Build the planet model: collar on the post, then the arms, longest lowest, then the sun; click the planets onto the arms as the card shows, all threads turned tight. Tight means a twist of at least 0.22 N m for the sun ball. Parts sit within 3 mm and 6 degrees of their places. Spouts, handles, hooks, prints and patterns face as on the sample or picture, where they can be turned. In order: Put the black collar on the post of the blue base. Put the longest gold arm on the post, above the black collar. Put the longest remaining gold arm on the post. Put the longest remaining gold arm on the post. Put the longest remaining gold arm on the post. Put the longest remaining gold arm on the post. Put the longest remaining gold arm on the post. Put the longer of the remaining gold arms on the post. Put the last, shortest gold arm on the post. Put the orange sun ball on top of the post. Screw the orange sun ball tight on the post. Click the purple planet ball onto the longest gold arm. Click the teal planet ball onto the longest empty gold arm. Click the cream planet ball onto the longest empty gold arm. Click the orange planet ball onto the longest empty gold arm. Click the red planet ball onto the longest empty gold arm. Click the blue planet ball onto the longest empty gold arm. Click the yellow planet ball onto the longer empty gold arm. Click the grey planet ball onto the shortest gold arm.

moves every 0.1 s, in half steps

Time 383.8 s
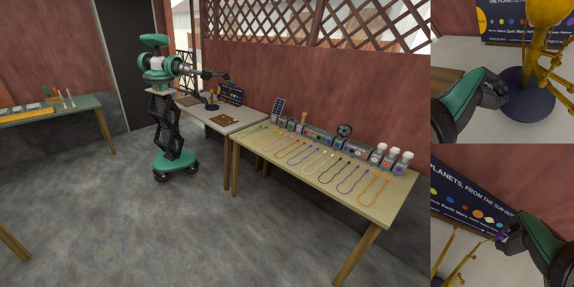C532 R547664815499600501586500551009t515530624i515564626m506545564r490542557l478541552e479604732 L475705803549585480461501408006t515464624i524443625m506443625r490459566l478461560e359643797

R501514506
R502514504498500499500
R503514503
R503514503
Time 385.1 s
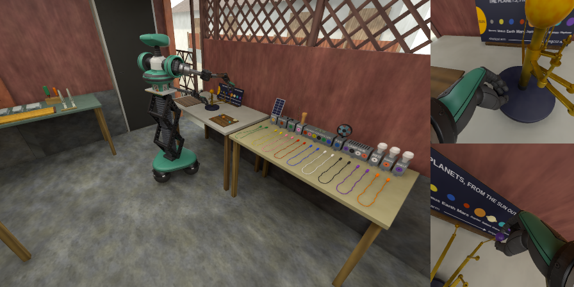C532 R546668815500600501586500551011t515529624i515565626m506545564r490542557l478541552e478605733 L475705803549585480461501408006t515464624i524443625m506443625r490459566l478461560e359643797

R503492503t500498500i500502500
R504492501t500498500i500502500
R504492501t500505500i501494500m500499510r500498509l500498508
R506492502
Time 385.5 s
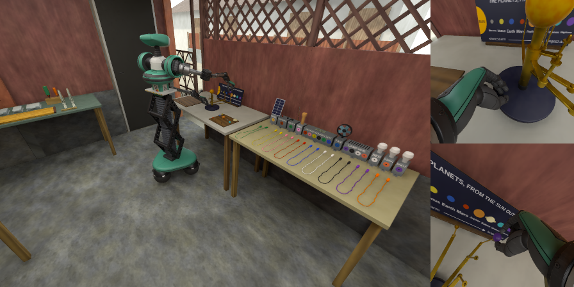C532 R546666815500600501586500551010t515530624i516564626m507544569r491541562l479539556e479605733 L475705803549585480461501408006t515464624i524443625m506442625r490459566l478461560e359643797

R505492504i500493500
R505494504t500505500i500493500
R503496503t500504500i500493500
Rt500504500i501493499 Lm500484506
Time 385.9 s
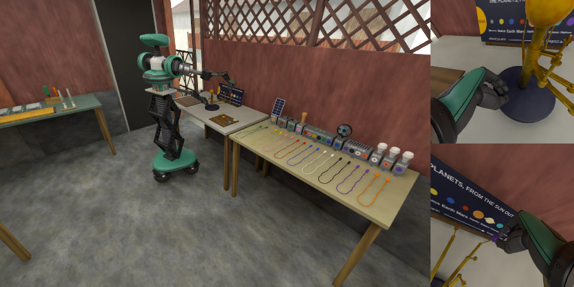C532 R547664815500600501586500551001t515535624i516557626m506544574r490540566l478539560e479604733 L475705803549585480461501408006t515464624i524443625m506442625r490459566l478461560e359643797

Rt500505500i501494499
Rt500505500
Rt500505500
Rt500501499
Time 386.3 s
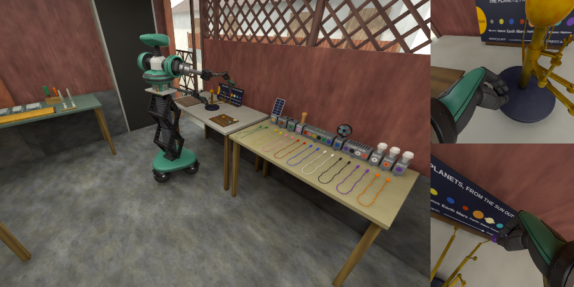C532 R547664815500600501586500551000t515540625i517552626m506544574r490540566l478539560e479604732 L475705803549585480461501408006t515464624i524443625m506442625r490459566l478461560e359643797

R503504503t500507498i501493498m500500499r500500499l501500499
R503508503t500506498m500500497r500500497l501500497
R504512501t500505499i501494498
R504514501t501506498i501493498m500500497r500500497
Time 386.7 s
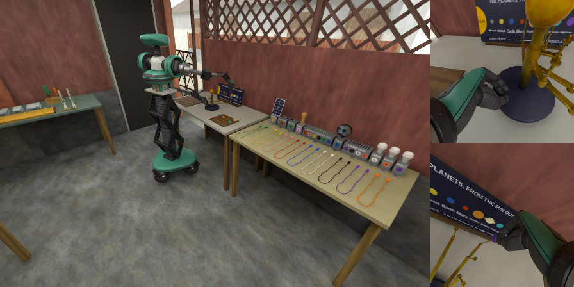C532 R547664815500600501586500551000t515539625i517550625m507544571r490540564l479539557e479604733 L475705803549585480461501408006t515464624i524443625m506442625r490459566l478461560e359643797

R503518500t501512496i502489496m500500497r500500497l500501498
R502520501t501509498i501494498m500500497
R503524500t501511497i502490496m500500497r500500497l500501498
R503528500t501509497i501491497r499501498
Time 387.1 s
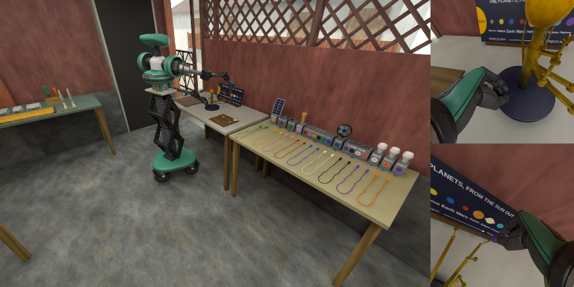C532 R547665816500600501586499551000t515540625i517551625m507544568r491540560l479540555e479604733 L475705803549585480461501408007t515464624i524443625m506441625r490459566l478461560e359643797

R503530500499500502500
R503534500 Lm499486506
R503536500
Rm500500501 L499526507m499487505
Lm500488505
hold
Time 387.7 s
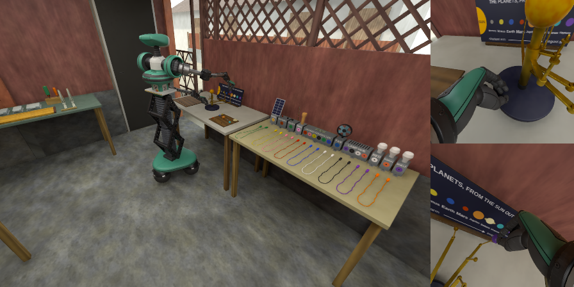C532 R547665816500600502586499550000t514540624i517550625m507544568r490541560l479540554e479605734 L475705803549585480461501408007t515464624i524443625m506441626r490459566l478461560e359643796

Lm500489505
R503520500t501509498i501492498r500500501
R503490503t501504499i500497499m500499503r500500502l500500502
R503474490t501498500i500504500m500499505l500500503
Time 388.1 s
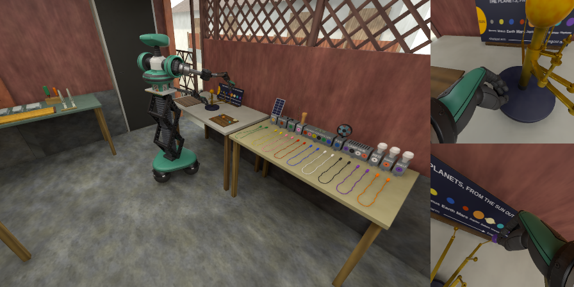C532 R547664816500600501586500551000t514540625i517550625m507544568r490541561l478540555e479604733 L475705803549585480461501408006t515464624i524443625m506443625r490459566l478461560e359643797

R503470474t501491499i499513500m500500506r500500502l500500503
R500484449t501486500i498521501r500500502
R498508421t500487500i498516499r500500502l500500502e518492409
R495526401i499509499r500500502
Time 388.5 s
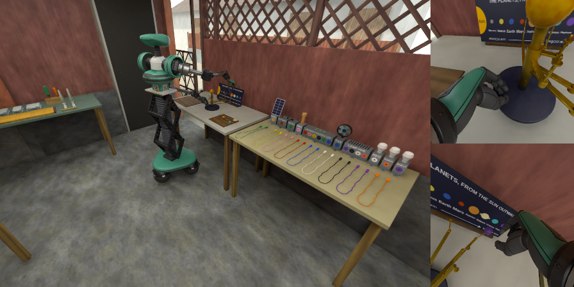C532 R546661806500600501586500551013t515528625i515567626m507544574r490541563l478540558e482603720 L475705803549585480461501408006t515464624i524443625m506443625r490459566l478461560e359643797

R495532393r500500502
R495532393l501499501
R495532393 Lm500486507
R493532394r500499501
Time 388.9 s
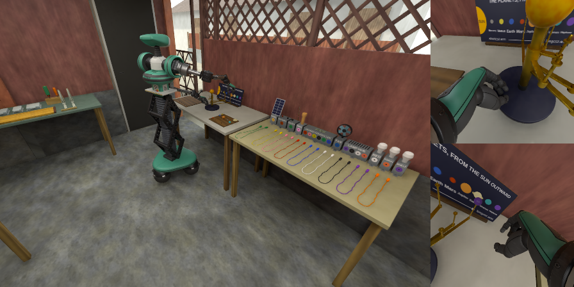C532 R545667783500600501586499550017t515525625i515569625m507544574r490541565l479539560e482600699 L475705803549585480461501408006t515464624i524443625m506443625r490459566l478461560e359644797

R493532394
R495532393 Lm500485507
R495532393
R493534394
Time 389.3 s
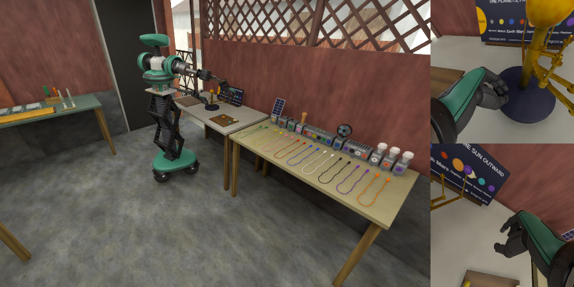C532 R543673761500600501586499550017t515524625i515569625m507544574r490540566l479539560e478594682 L475705803549585480461501408006t515464624i524443625m506443625r490459566l478461560e359644797

R493534394
R495532393500498503500
R495532393 Lm500484506
R493532394
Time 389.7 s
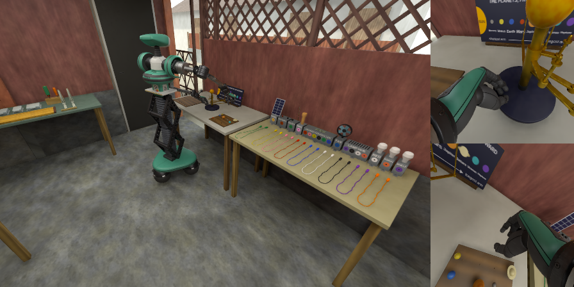C532 R541680738500600501586499551017t515524625i515569625m507544574r490540566l479539560e474585672 L475705803549585480461501408006t515464624i524443625m506443625r490459566l478461560e359644797

R493532394
R495532393
R493532394
R495528411499500502500
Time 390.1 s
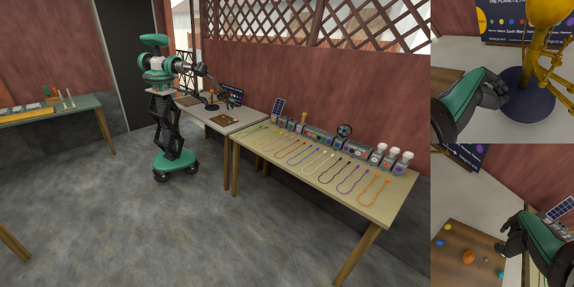C532 R540686716500600501586499551017t515524625i515569625m507544574r490540566l479539560e471579668 L475705803549585480461501408006t515464624i524443625m506443625r490459566l478461560e359644797

R498518442
R501512464
R500510474e508486512 Le503498497
R500510477e509486518
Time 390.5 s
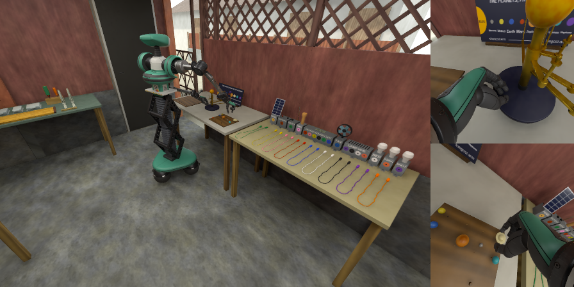C532 R539688706500600501586499551017t515524625i515569625m507544574r490540566l479539560e471576668 L475705803549585480461501408006t515464624i524443625m506443625r490459566l478461560e359644797

R500510477e509490515
R503510474e507494511 Lm500484506
R500512472
R498518458
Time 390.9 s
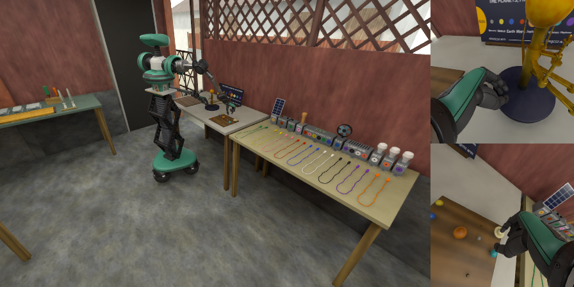C532 R539690701500600501586500551017t515524625i515569625m507544574r490540566l479539560e473575671 L475705803549585480461501408006t515464624i524443625m506443625r490459566l478461560e359643797

R498528439
R496538445
R500542469
R502532491 Lm500484507
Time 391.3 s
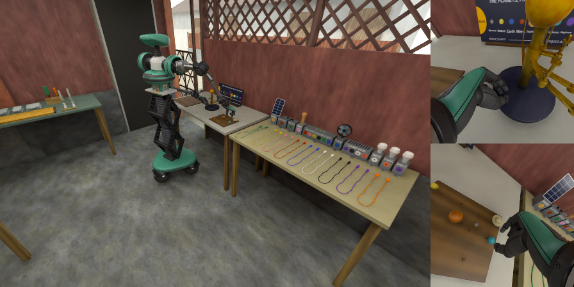C532 R538696691500600501586500551017t515524625i515569625m507544574r490540566l479539560e473579670 L475705803549585480461501408006t515464624i524443625m506443625r490459566l478461560e359643797

hold
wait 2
R503502503
hold
Lm500483507
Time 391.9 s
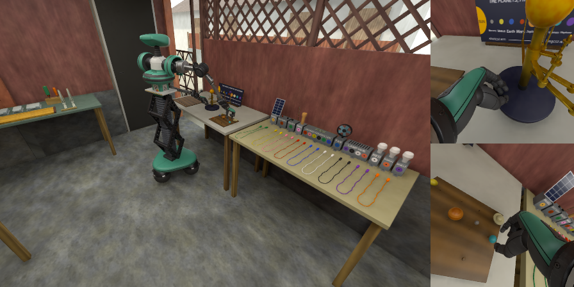C532 R538699690500600501586500551017t515524625i515569625m507544574r490540566l479539560e473581670 L475705803549585480461501408006t515464624i524443625m506443625r490459566l478461560e359643797

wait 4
R503500503
hold
hold
hold
R504526501500502500500
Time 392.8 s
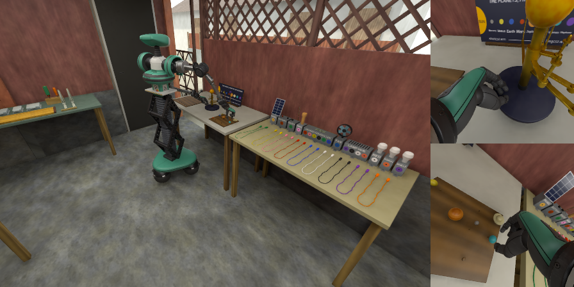C532 R538698690500600501586500551017t515524625i515569625m507544574r490540566l479539560e473581670 L475705803549585480461501408006t515464624i524443625m506443625r490459566l478461560e359643797

R504548501500504500500
R503556503
R506544502
R504526501
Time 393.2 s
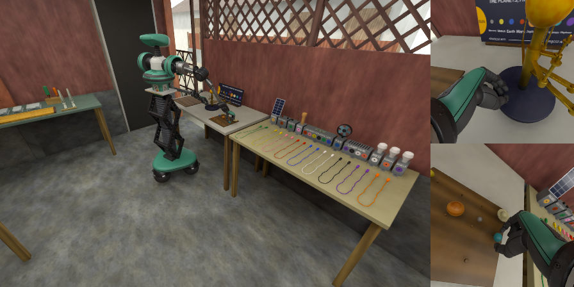C532 R538708690500600501587500549017t515524625i515569625m507544574r490540566l479539560e472591670 L475705803549585480461501408006t515464624i524443625m506443625r490459566l478461560e359643797

R504510501
hold
R503502503t500503500i500498500
Rt500509500i500493500
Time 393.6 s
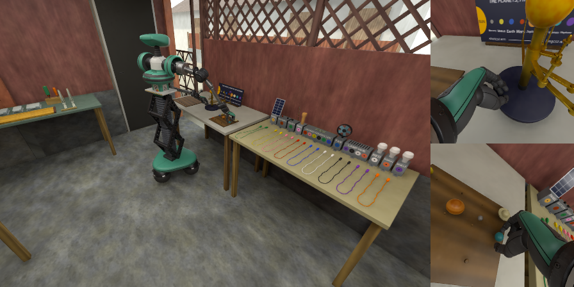C532 R538709690500600501587499549015t515526625i515568625m507544574r490540566l479539560e472592670 L475705803549585480461501408006t515464624i524443625m506443625r490459566l478461560e359643797

R503502503500500500500t500512500i501489501
Rt500503500i500493501
Rt501504498i501497498m500500499r500500499l500500499
R502504501t501506497i501495497m500500497r500500497l500500497
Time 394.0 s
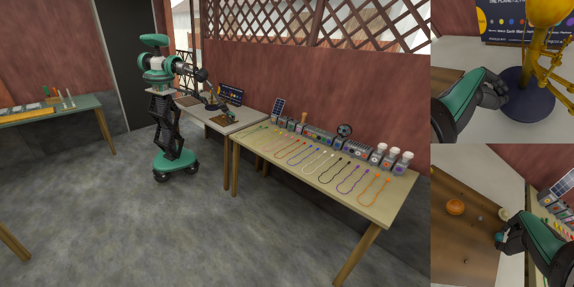C532 R538708690500600501587499549010t515529625i515563627m507544574r490540566l479539560e472592670 L475705803549585480461501408006t515464624i524443625m506442625r490459566l478461560e359643797

Rt501508497l501500497
Rt501511498i501491498m500500497r500500497
Ri501490498m500500497r500500497l501501498
Rm500500497l500500498
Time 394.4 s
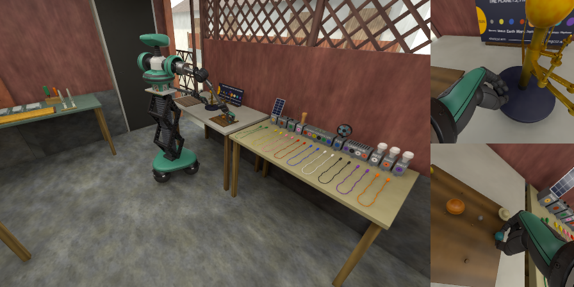C532 R538709690500600501587499549008t515531624i515564626m507544570r490540562l479540556e472592670 L475705803549585480461501408006t515464624i524443625m506443625r490459566l478461560e359643797

Rm500500497r500500497l500500498
Rt500506499i501493499m500500497r500501498l500501498
hold
Rm500500499l500501500
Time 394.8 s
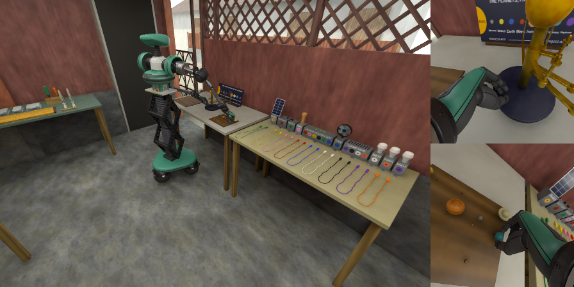C532 R538709690500600501587499549008t515531625i515564626m507544567r490541559l479540554e472592670 L475705803549585480461501408006t515464624i524443625m506443625r490459566l478461560e359643797

Rr500501501
hold
Re503496505
hold
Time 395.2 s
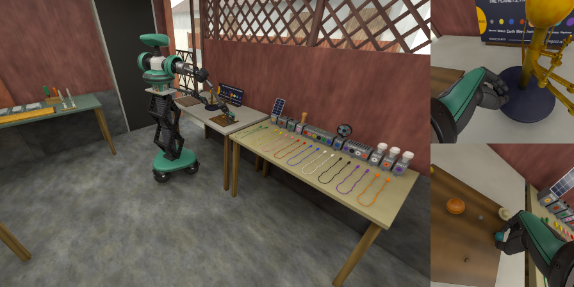C532 R538709690500600501587499549008t515531625i515564626m507544567r490541560l478541554e472592670 L475705803549585480461501408006t515464624i524443625m506442625r490459566l478461560e359643797

hold
Rt501507498m500500501
Re505498504
hold
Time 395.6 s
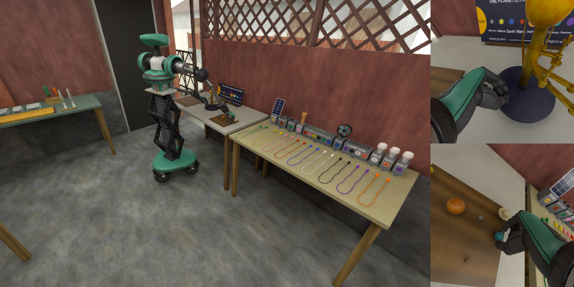C532 R538709690500600501587499549008t515531625i515564626m507544568r490541560l478541554e473591671 L475705803549585480461501408006t515464624i524443625m506442625r490459566l478461560e359643797

hold
hold
Re505496504
hold
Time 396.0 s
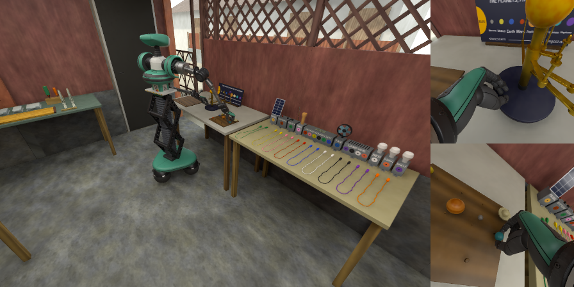C532 R538709690500600501587499549008t515531625i515564626m507544568r490541560l478541554e473591672 L475705803549585480461501408006t515464624i524443625m506442625r490459566l478461560e359643797

Re508494509
hold
R505492504
R502472504
